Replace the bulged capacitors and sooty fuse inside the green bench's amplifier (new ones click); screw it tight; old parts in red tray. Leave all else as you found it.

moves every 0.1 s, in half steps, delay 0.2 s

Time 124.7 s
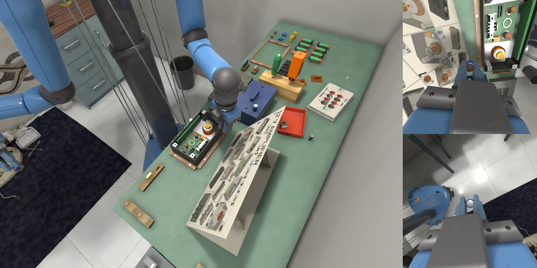C556 R310664333525590464418500443018e371614378 L508661362500600500441500581017e484616436

R515502497500494500500 L511496509
R535508495501486498500 L523492519
R560514490501476498500 L543486536497500500500
R581518486501468498500 L560480550496500499500
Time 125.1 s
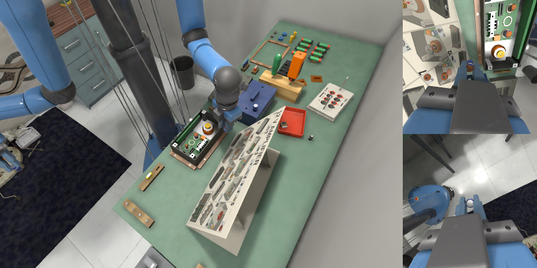C556 R312665332526590465420500440018e372614378 L510661363500600500441500581017e484616437

R592516485503464497500 L576482555496500499500
R594514487503464497500 L585486554
R595510488503464497500 L589490550498500499500
R595508488501462496500 L592496542498498499500
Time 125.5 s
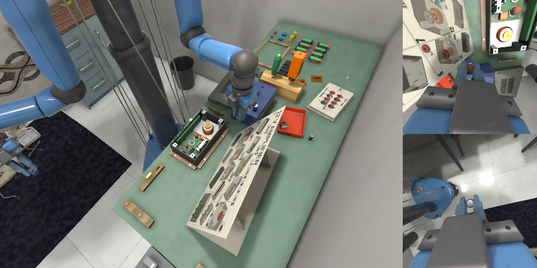C556 R330669329535590475437503422018e380616379 L524657373499600497441502581017e482616441

R594504487501462496500 L596504537
R594500489501464496500 L597510533498496499500
R594496492500464497500 L598516529
R595494495500462497500 L598524526501496498500
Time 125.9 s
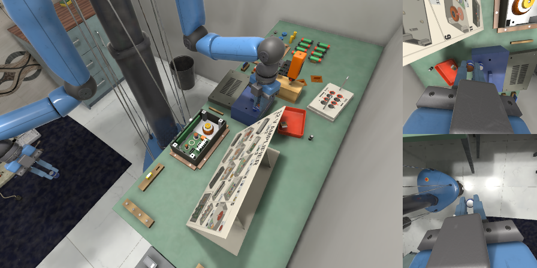C556 R351670327542590487461505408018e388616383 L544657383499600496440503580017e485616437

R598492498500462497500 L596530525503494500500
R598490500499464494500 L594536521501494498500
R600488502499464494500 L591544518503492497500
R600486504498464496500 L587550520504492498500
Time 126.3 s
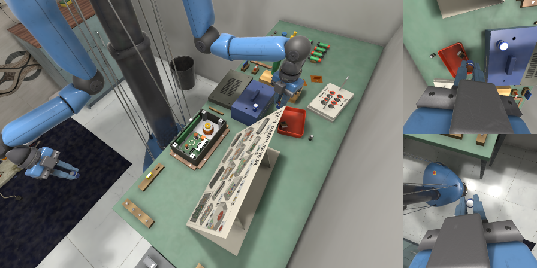C556 R372669326546589500489506401018e393616388 L564663388499600496437503578017e495615431

R600486510498464496500 L579552521504492498500
R602484514498464496500 L570552519504492498500
R606484519498464496500 L550540515504494498500
R605486524498466496500 L531524510503496500500
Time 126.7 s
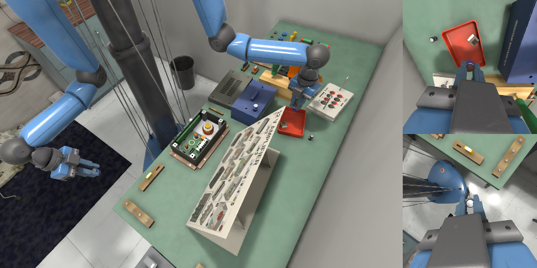C556 R394666327546588512517505402018e394616395 L582674393499600498433501574017e508612427

R604490528497468497500 L513512503
R601492531497468497500 L504504501501498498500
R599494537500470497500
R599496540500472497500
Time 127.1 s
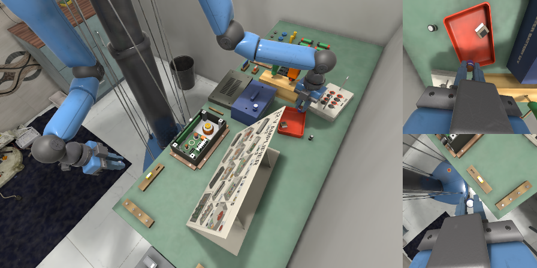C556 R417664333542588523542503409018e390615399 L588679395499600500431500572017e516609425

R598500544497474497500
R597504549496474499500
R595508555498476499500
R592510555498478499500
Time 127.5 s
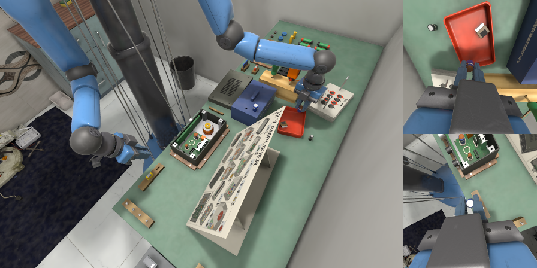C556 R438664343536588530561502421018e384615398 L588679394500600500431500572017e515609425

R590514558497480500500
R588518560497482500500
R584520559498484499500
R576520555498486499500
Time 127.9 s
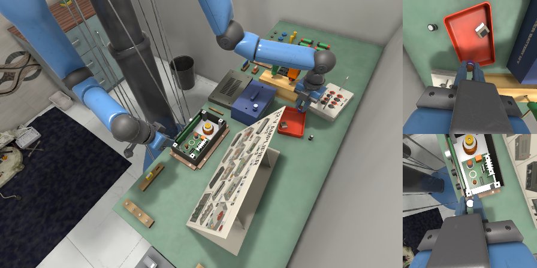C556 R458666356530590533574501433018e382616392 L588679394500600500431500572017e515609425

R557516541498490499500
R537510525500494500500
R518504510
R506500502
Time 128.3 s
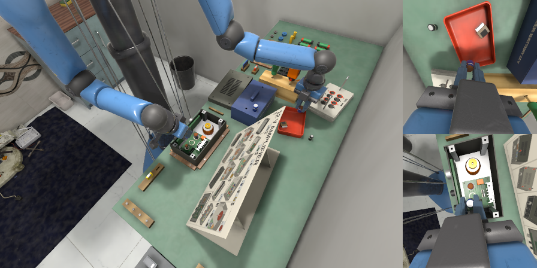C556 R472671366526590535580500440018e387616386 L589679394500600500431500572017e515609425

hold
R500500500
hold
hold
hold
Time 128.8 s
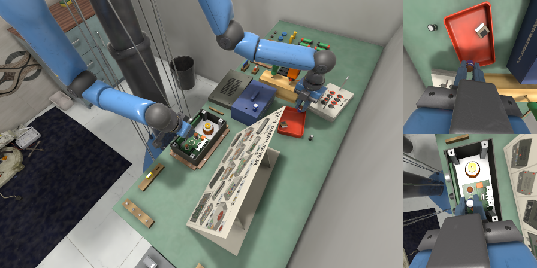C556 R473671367526590535580500441018e388616385 L588679394500600500431500572017e515609425

R500500500500498500500
hold
hold
hold
R498510499
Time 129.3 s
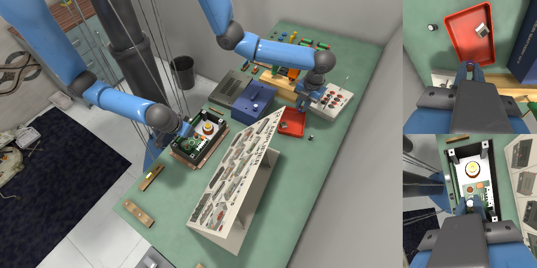C556 R473671367526590536581500441018e389616385 L588679394500600500431500572017e515609425

R500522497
R500534497498500499500
R498540499
R498538499
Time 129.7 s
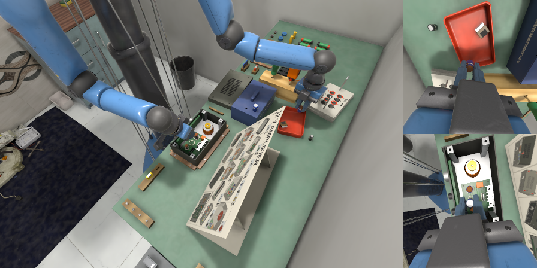C556 R473674367526590536581500441018e389616385 L588679395500600500431500572017e515609425

R500532500
R500526500
R500520500
R500516500
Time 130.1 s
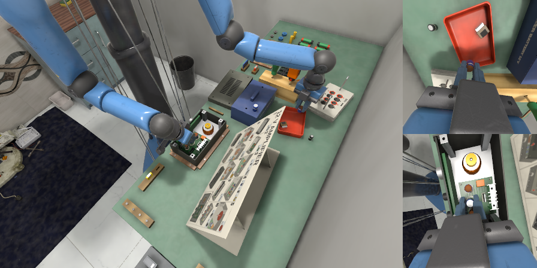C556 R473682367526590535581500441018e389616385 L588679394500600500431500572017e515609425

R500516503
R500518503
R500522503 L502500501
hold
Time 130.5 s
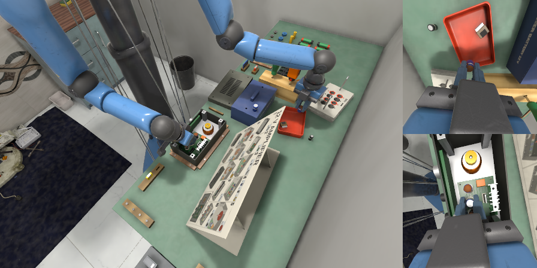C556 R473685367527590535581499441018e390616384 L588679395500600500431500572017e515609425

hold
R497518497
hold
hold
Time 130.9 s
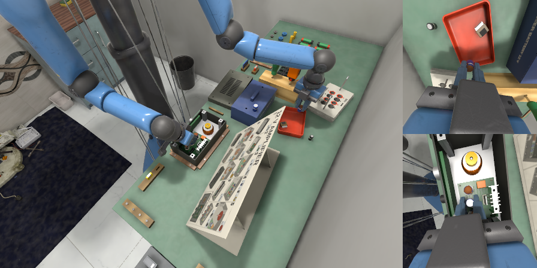C556 R474685367527590536581499442018e390616384 L588679395500600500431500572017e515609425

hold
L502502494
hold
L502500494
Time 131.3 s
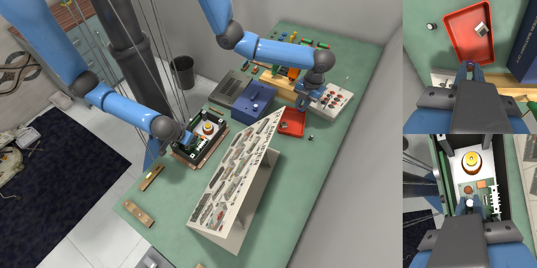C556 R474685367527589536581499441018e390616384 L588679395500600500431500572017e515609425

hold
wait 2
R497512495
R497506495
R495502493
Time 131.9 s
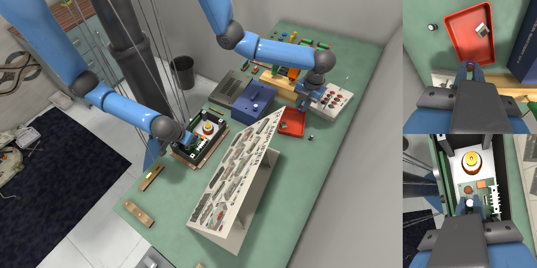C556 R474685367527589536581499441018e390616384 L589679395500600500431500572017e516609425

R495498493
R495496493
hold
hold
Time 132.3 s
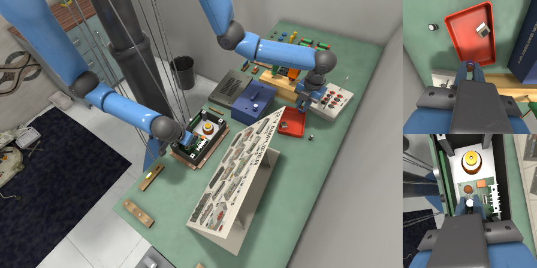C556 R474685367526590536581500441018e390616384 L589679394500600500431500572017e516609425

hold
hold
hold
hold
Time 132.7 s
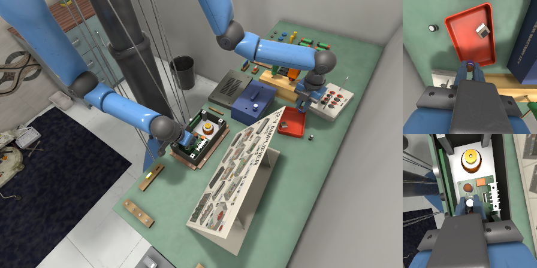C556 R473685366526590535581499441018e390616384 L589679394500600500431500572017e516609425

R499500502
hold
hold
R502500501
hold
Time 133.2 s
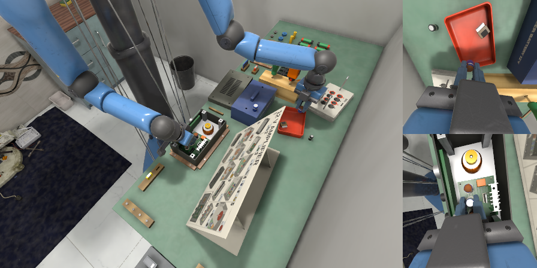C556 R473685367526590535581499441018e389616385 L589679394500600500431500572017e516609425

R500500500 L500508503
L498520509
L498532509
L498540506
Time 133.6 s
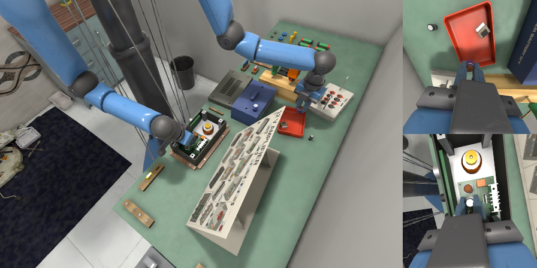C556 R473685367526590535581499441018e390616384 L589680395500600500431500572017e516609425

L500538503
L500530503
L499518502500500500510
L500508500500500500509
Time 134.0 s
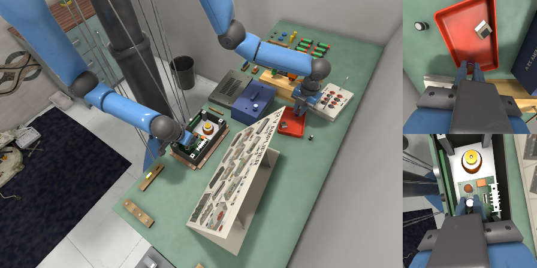C556 R473685367526590535581499441018e390616385 L588688396500600500431500572017e517609425

hold
hold
hold
hold
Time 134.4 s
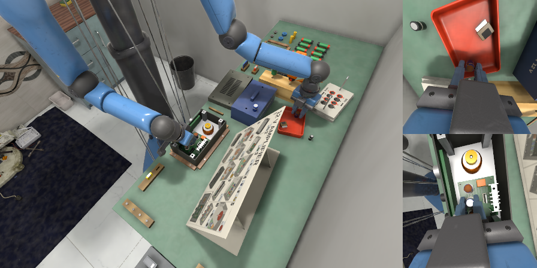C556 R473685367526590535581499441018e390616385 L589690396500600500431500572026e518608425

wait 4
L497498503
hold
hold
hold
R500492500 L500486500
